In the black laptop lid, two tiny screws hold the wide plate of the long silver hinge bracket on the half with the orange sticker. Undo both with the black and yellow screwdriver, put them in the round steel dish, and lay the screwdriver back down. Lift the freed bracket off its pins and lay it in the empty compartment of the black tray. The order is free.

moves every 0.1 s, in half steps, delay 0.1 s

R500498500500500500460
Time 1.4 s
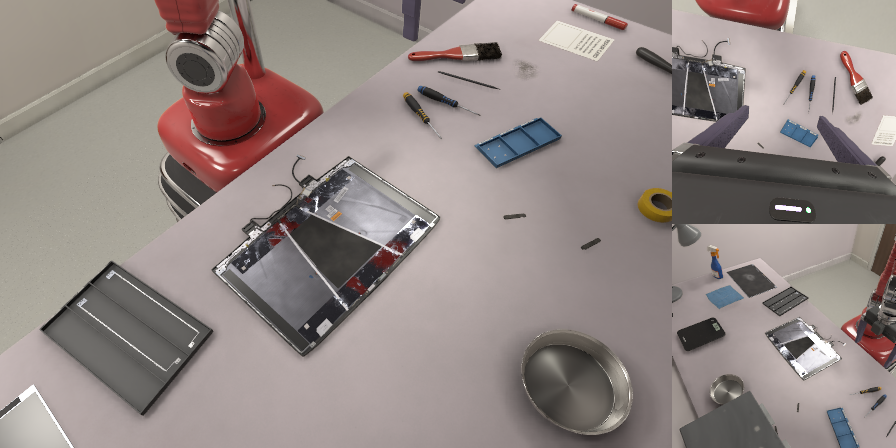C554 R537613437500600500567500574128

R499504502500502500460
R499514506500504500460
R498532515500506500500
R496552523500510500500
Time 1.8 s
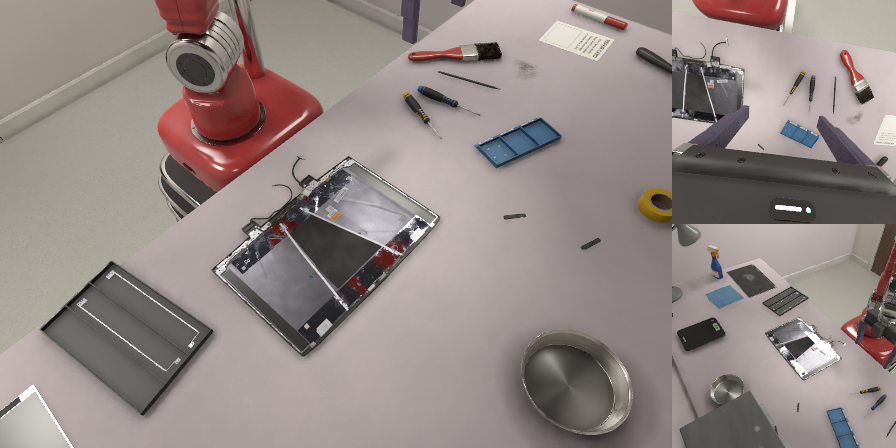C554 R537617439500600500570500572118

R495574532500516500460
R494592538500520500460
R492602542500522500460
R494606543500522500460
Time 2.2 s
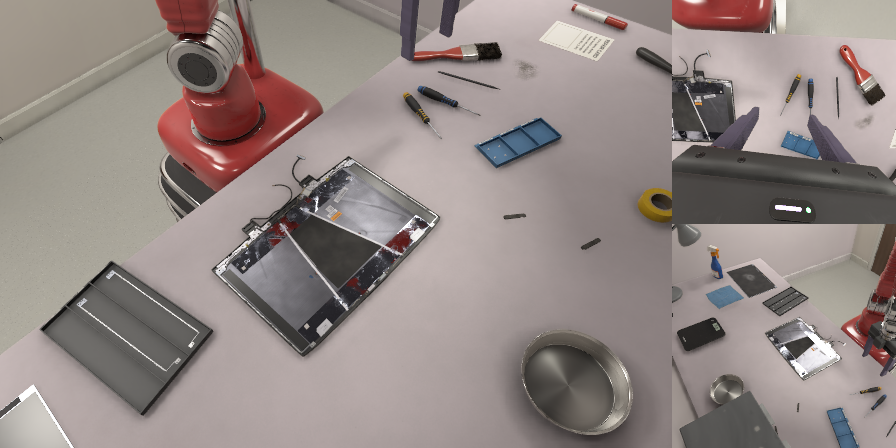C554 R535639448500600500580500560078

R493606544501522498462
R494604543501522498500
R494592538500520500500
R494578534500516500500
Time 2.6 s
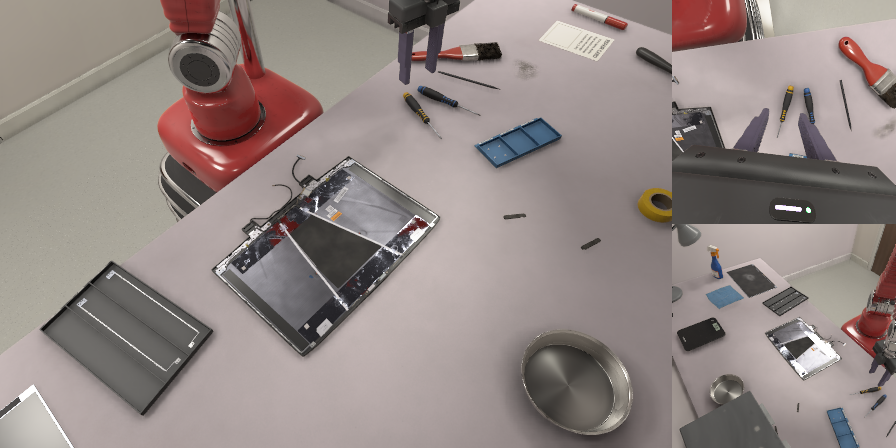C554 R534659455499600500588501548046

R495556525501512498500
R496536514501508498500
R498516508
R498504503
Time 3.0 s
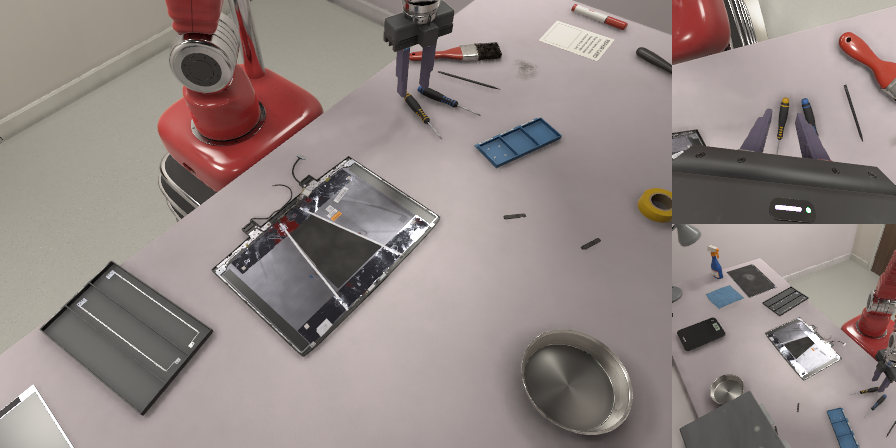C554 R534669459500600500591500542044

hold
hold
hold
hold
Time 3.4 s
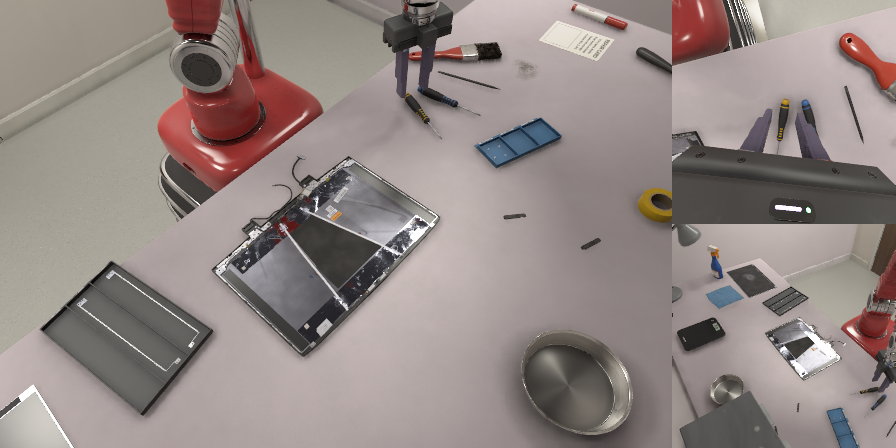C554 R534669459500600500591500542044

R502496501
hold
hold
R500500500500500500488
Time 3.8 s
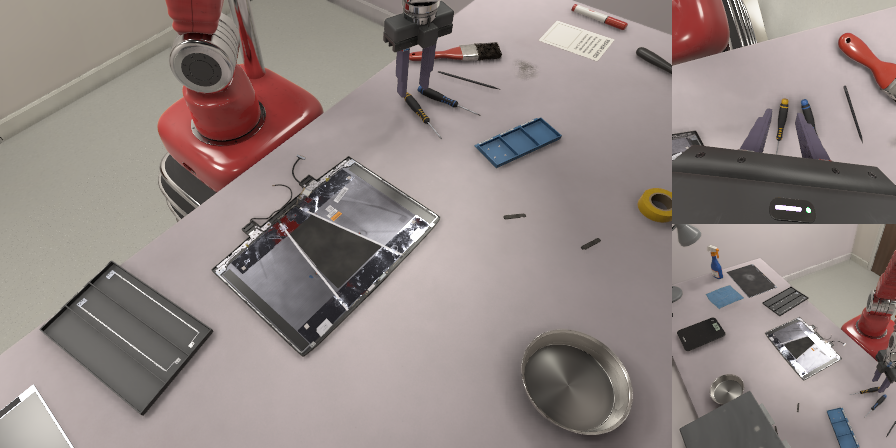C554 R534668459500600500591500542044

R500508500
R497520501500502500483
R497534501
R500540500
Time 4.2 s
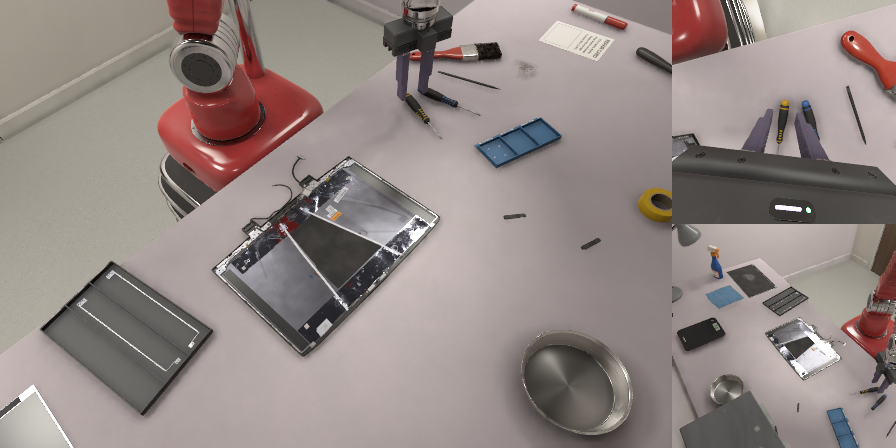C554 R534674459500600500591500541028

R500532500
R500520500
R499512502500500500500
R500508500
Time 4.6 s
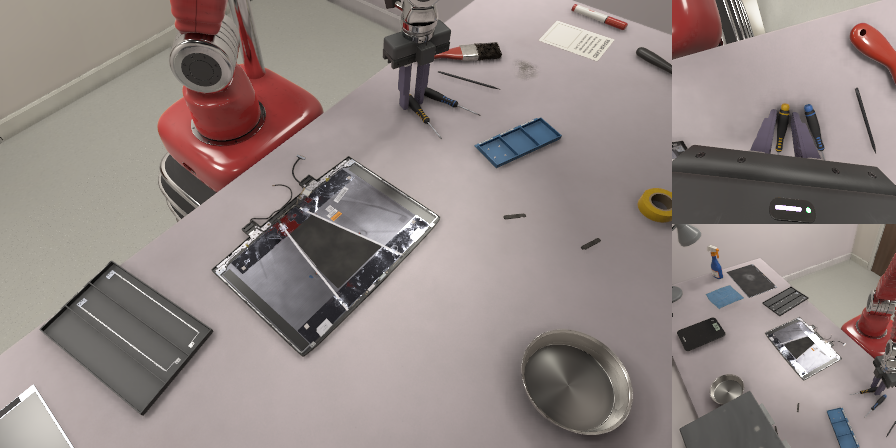C554 R534679459500600500591500541027

R500506500
hold
hold
R500500500499500502497
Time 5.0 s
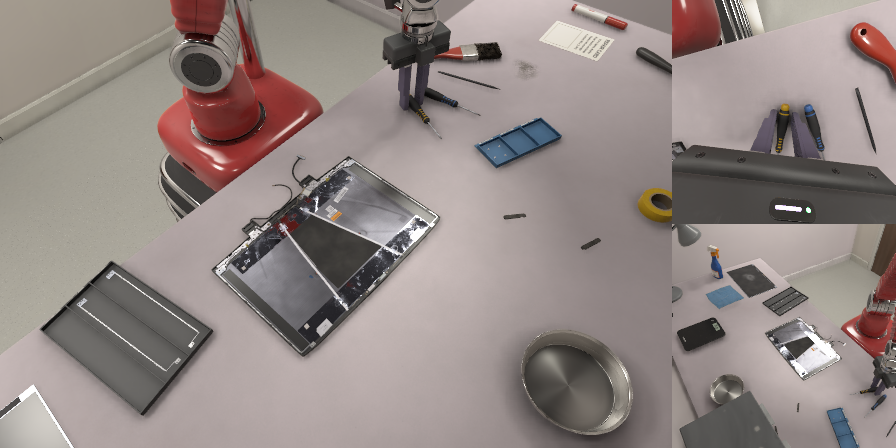C554 R534679459500600500591500541027

R500496500
hold
hold
R499496502500500500497
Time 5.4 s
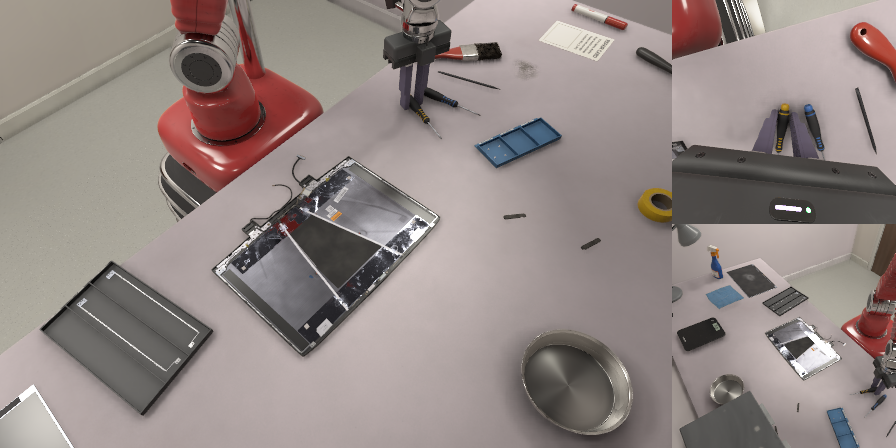C554 R534678459499600500591501541024

hold
R500498500500500500497
hold
R500498500500500500497
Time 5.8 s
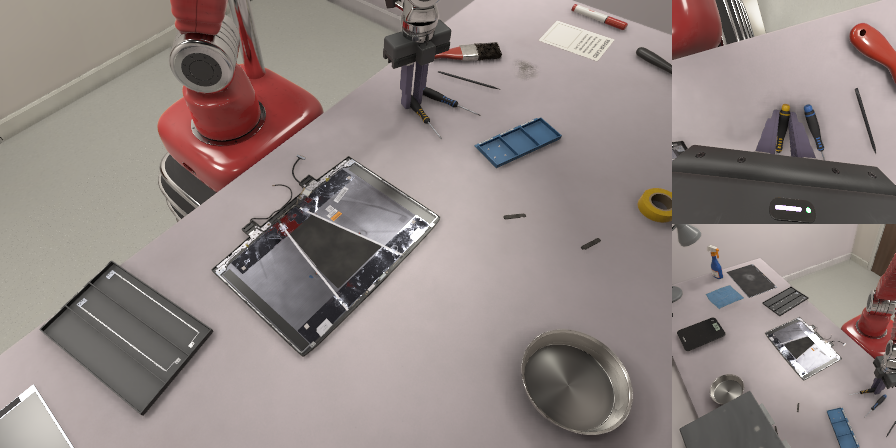C554 R534678459499600500591501541018

hold
R498496499
R499486497504502500496
R497470494508506502509
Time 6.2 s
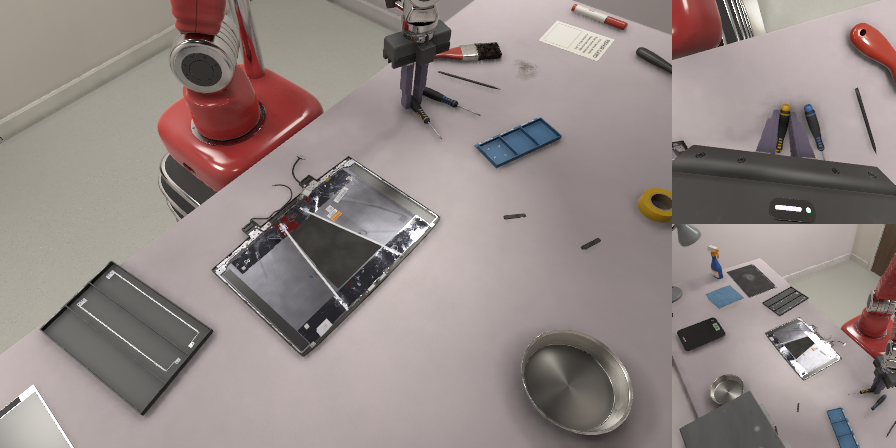C554 R534676459499600502592500540017

R494452483519514507500
R491438472531522507500
R488436465539528509500
R486442464542530508500
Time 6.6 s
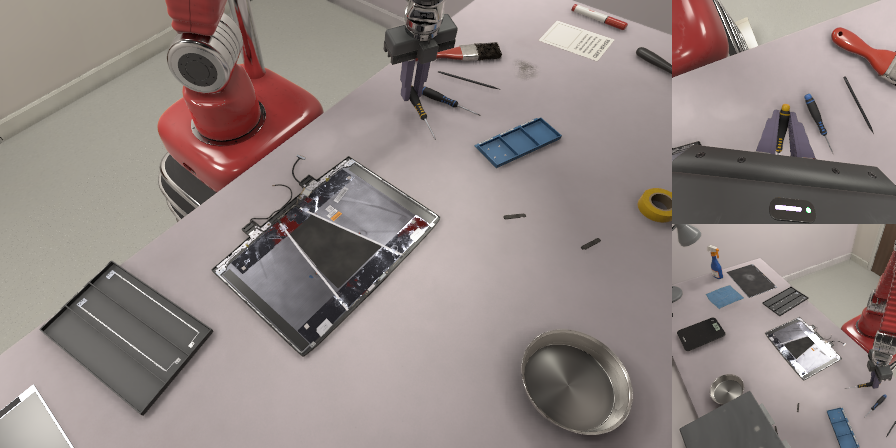C554 R532666454496597522597498526018

R491448464540530507500
R491452464541528505500
R491456464545528503500
R489456463547530499500
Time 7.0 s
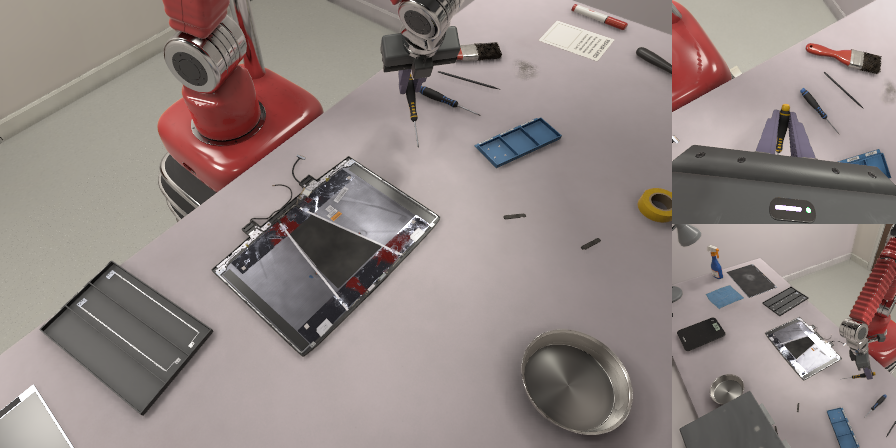C554 R530655446501585552600496503018

R490458462548530498500
R492462463547530495500
R492466463548530493500
R491468464547530491500
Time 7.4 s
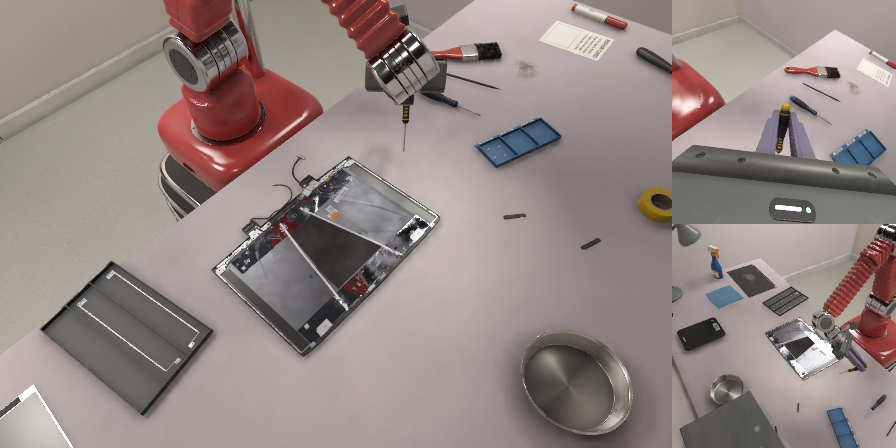C554 R528647437519561577598496479018

R492470463547528488500
R492472463548526486500
R492476465549526484500
R493482468548524482500
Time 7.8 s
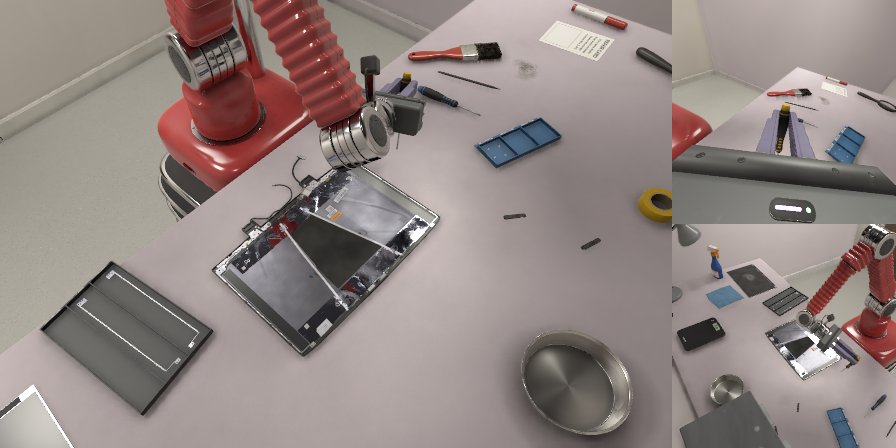C554 R526641429541528587591498458018

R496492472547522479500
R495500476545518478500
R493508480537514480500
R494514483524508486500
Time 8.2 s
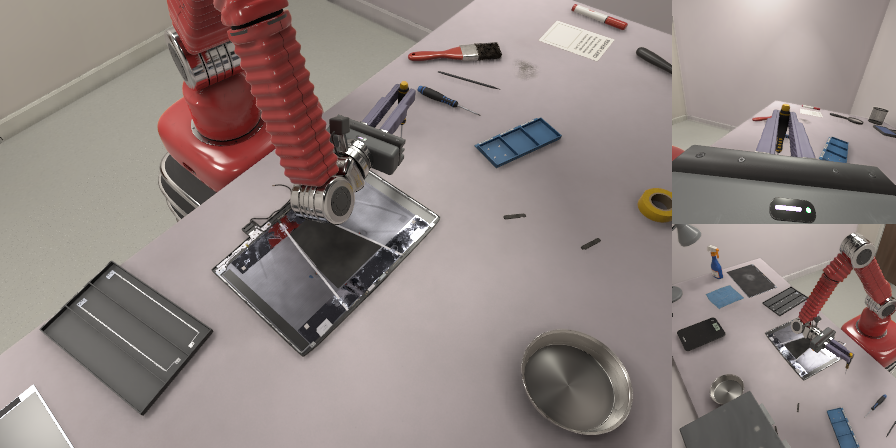C554 R525642423555490583583500445018

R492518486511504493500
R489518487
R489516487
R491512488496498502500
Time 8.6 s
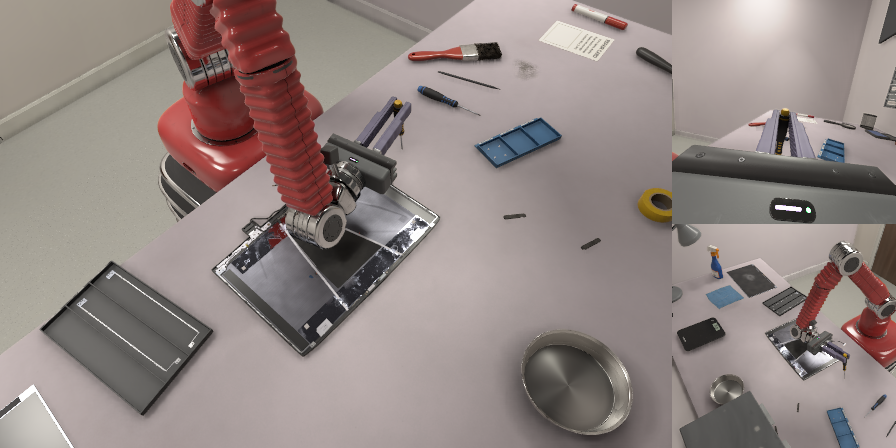C554 R523646420556486582583500444018

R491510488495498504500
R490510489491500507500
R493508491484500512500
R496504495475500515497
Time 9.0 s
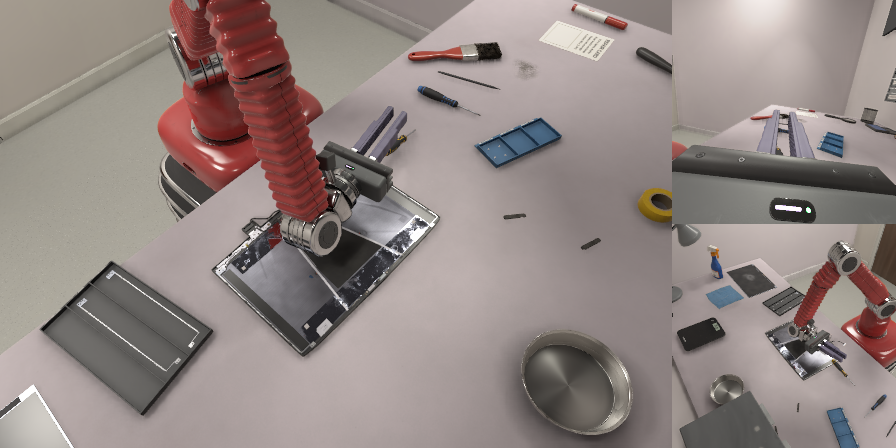C554 R521648417556495583583501444017

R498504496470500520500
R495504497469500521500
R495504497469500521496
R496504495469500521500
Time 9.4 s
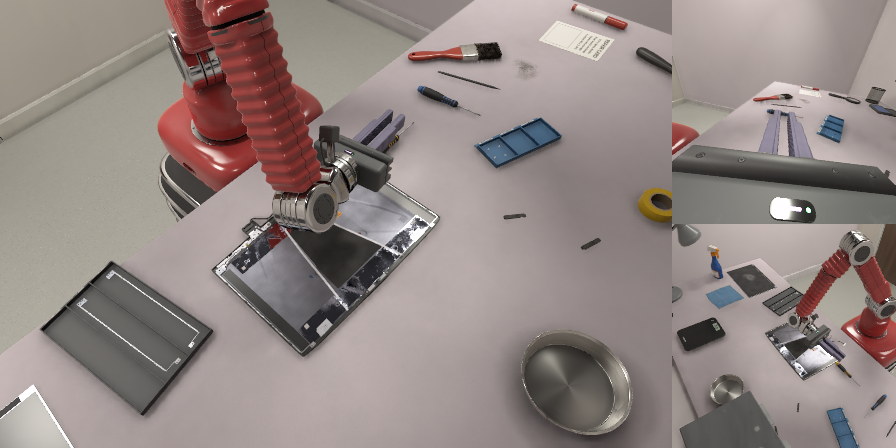C554 R521649416555522581583500444013

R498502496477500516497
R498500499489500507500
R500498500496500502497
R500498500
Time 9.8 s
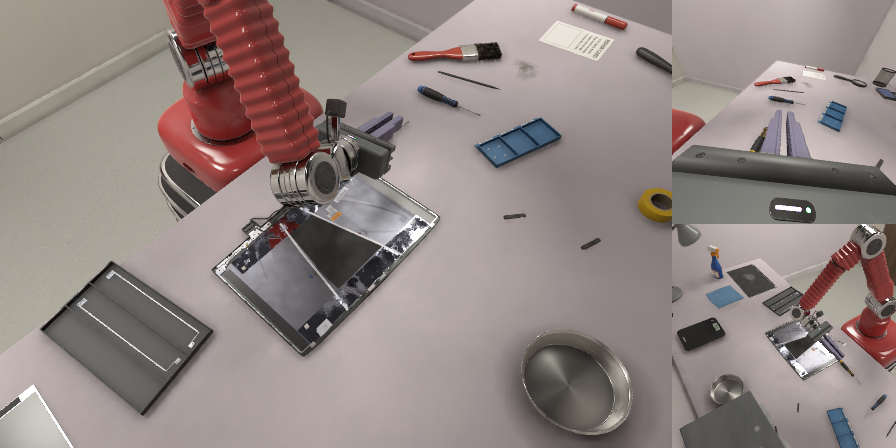C554 R520650416553534578583500444003

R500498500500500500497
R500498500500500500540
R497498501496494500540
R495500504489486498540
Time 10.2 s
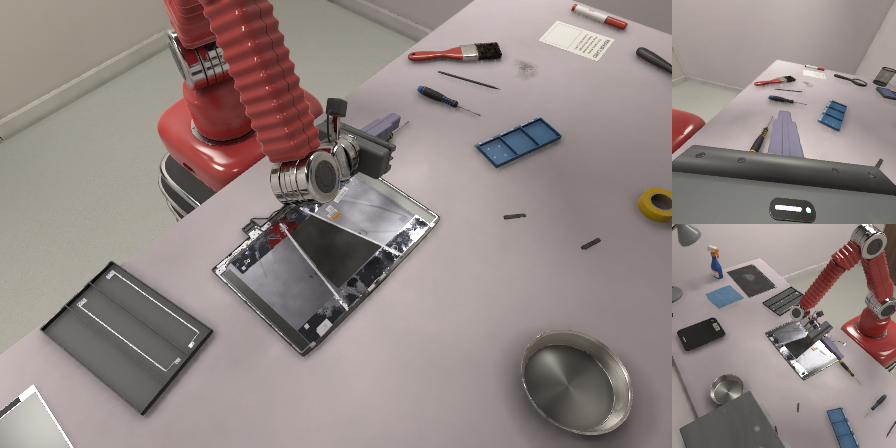C554 R520650416551536578584500445000

R491502507478474499540
R486506508464462498540
R484506507458454496535
R483506506457452498500
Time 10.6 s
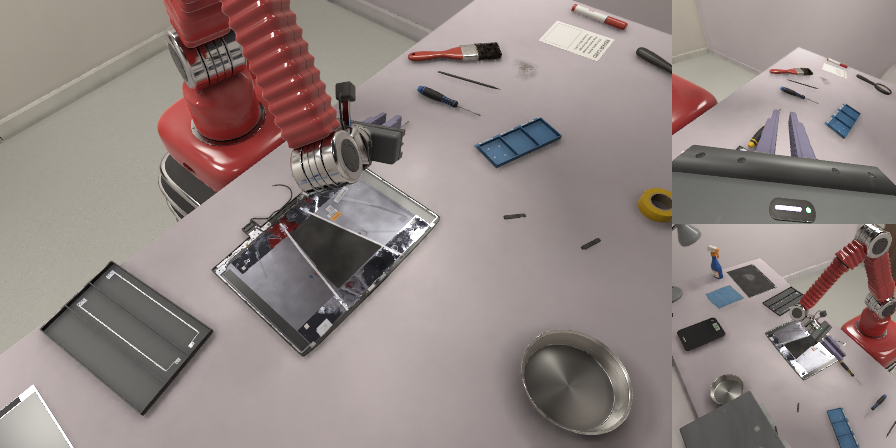C554 R518651417532553579595488470027

R482508503455450497500
R482508503455448497500
R486506501455450497500
R486506501455450497500
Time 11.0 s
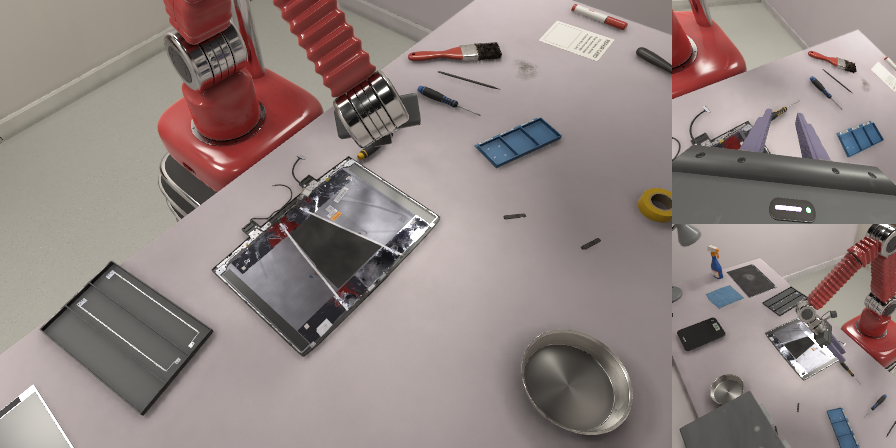C554 R514654418506577563598482512044

R485506498455450497500
R486504496458448496500
R488504497462446494500
R491506499467444492500
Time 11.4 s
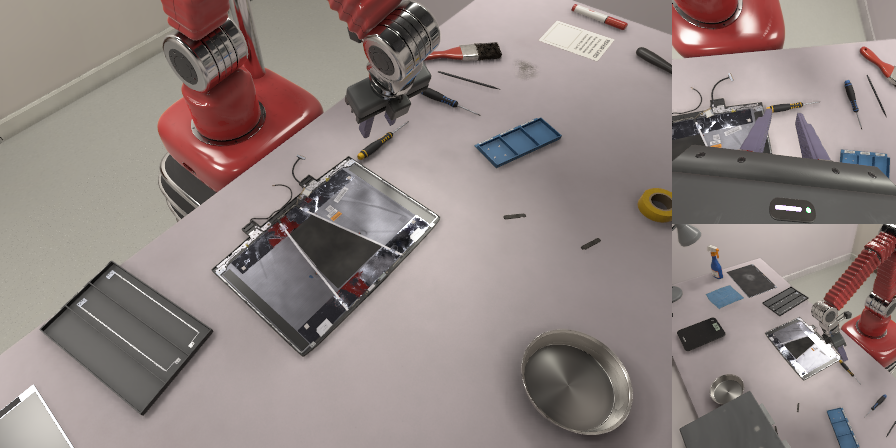C554 R511655418488594531581491558044

R493508500473442491500
R492510502478438490500
R494512503485436489500
R495514504493436489500
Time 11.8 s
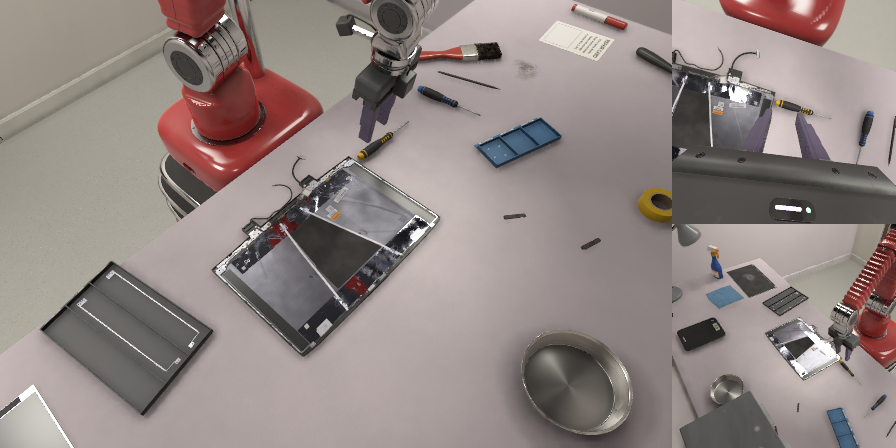C554 R510658418486598512550496587044

R494516506497436489500
R493516508499434490500
R496516507499434490500
R498516508501434491500
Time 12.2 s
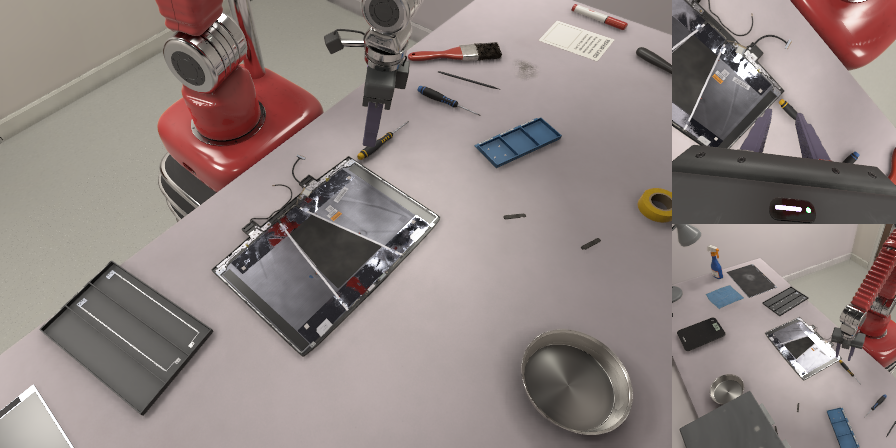C554 R509662419490599504502496600044

R495516509501434491500
R495516509500434488500
R495516509500436488500
R498514508501438491500
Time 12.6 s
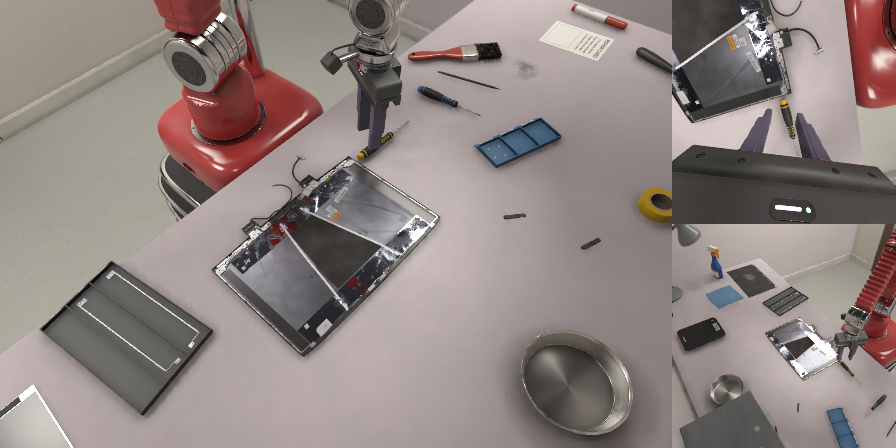C554 R508666421496600501454498589044

R498510508500450493500
R497506505500466496500
R499502502499482497500
R500500500
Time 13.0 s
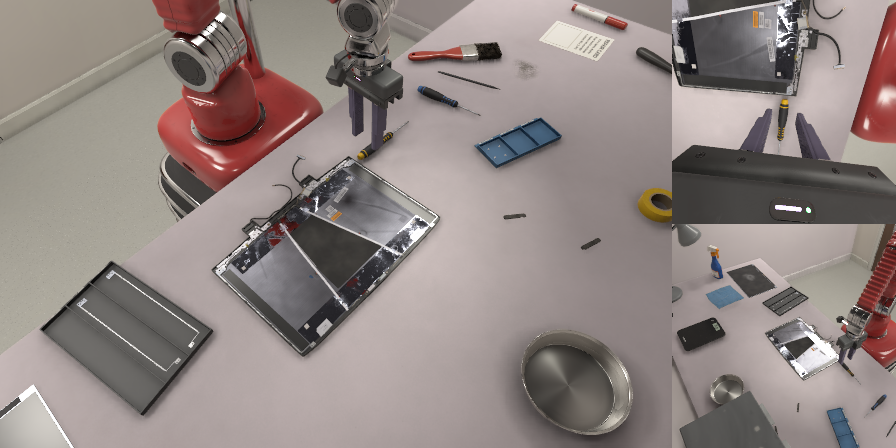C554 R508668422500600500431500572044

hold
R500498500500500500500
hold
hold
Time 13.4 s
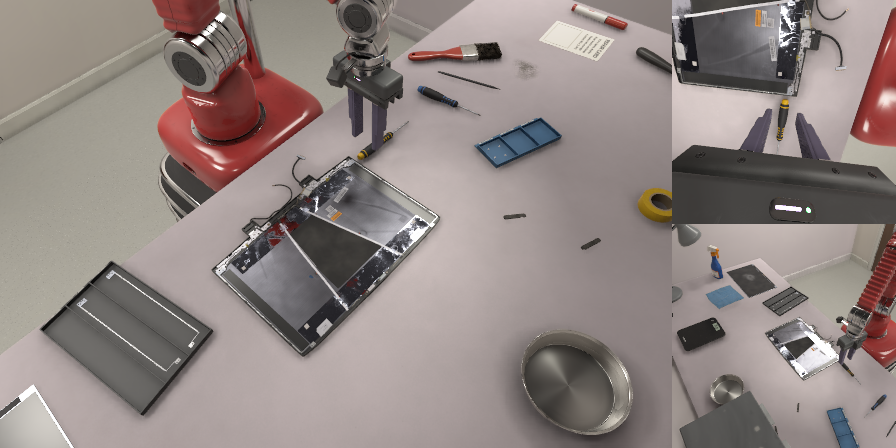C554 R508668422500600500431500572044

R500508500500500500488
R500520500500500500483
R500534500
R500540500
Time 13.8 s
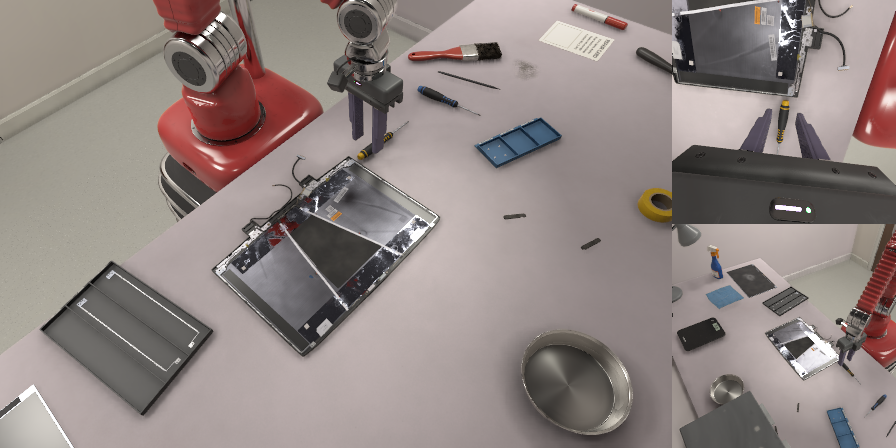C554 R508673422500600500431500572040

R500532500
R500520500
R500512500
R500508500
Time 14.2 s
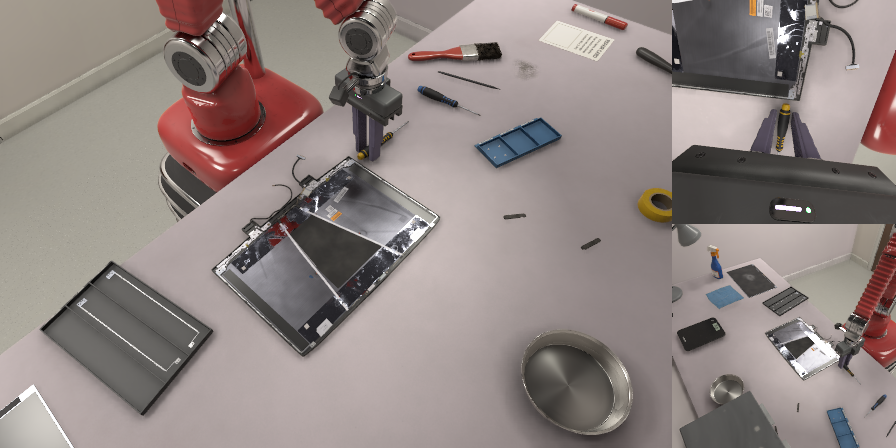C554 R508678422500600500431500572027

hold
R500502500
hold
hold
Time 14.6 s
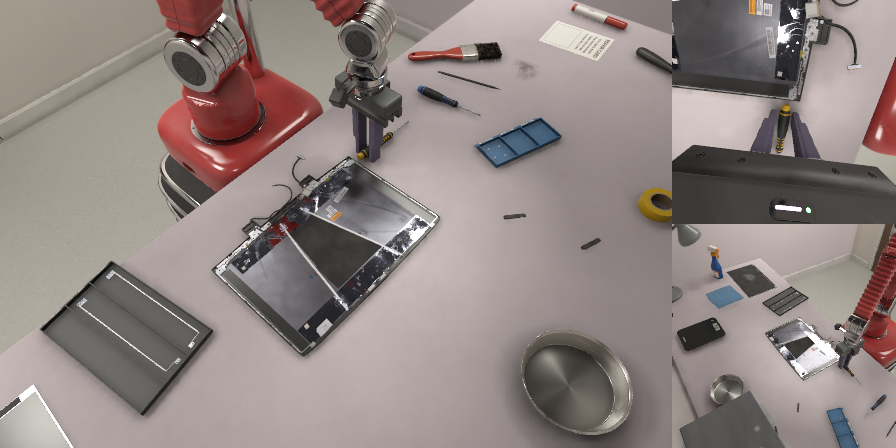C554 R508679422500600500431500572027

R500498500502500501497
R500496500
R500496500500500500500
hold
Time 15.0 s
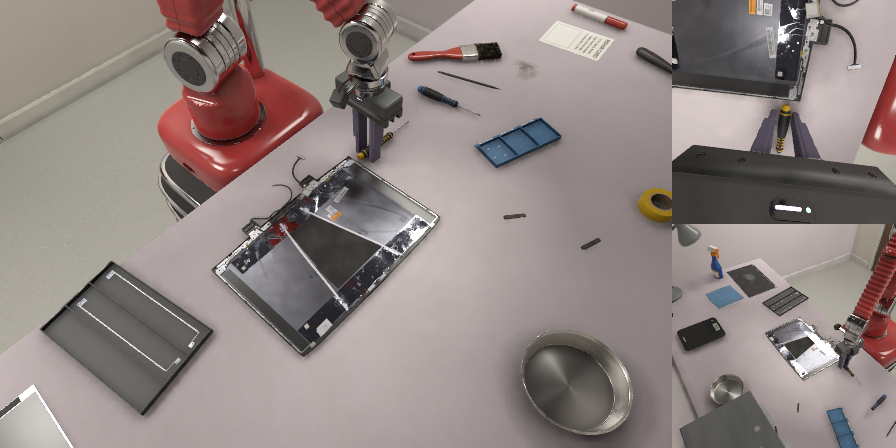C554 R508678422500600500431500572025

hold
R499496502500500500497
hold
R500498500500500500497
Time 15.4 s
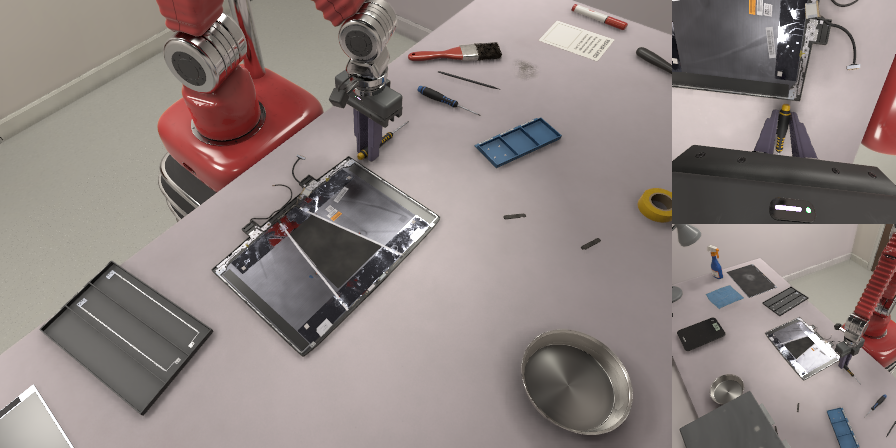C554 R508678422500600500431500572021

hold
R500498500500500500497
R500496500
R500486500499506502500
